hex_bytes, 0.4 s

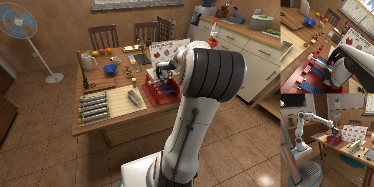R 155 559 678, -2 100 -2, -35 1 94, 8, tips 24 47 155, 25 88 156, 9 64 89, -14 61 79, -31 59 72. Base. Head -18 46. Camera 675, 0 72 70, 100 0 0

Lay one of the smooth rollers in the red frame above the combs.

7F9807922800800800FFF800800800800800800800800800800800800800800800800800800800800
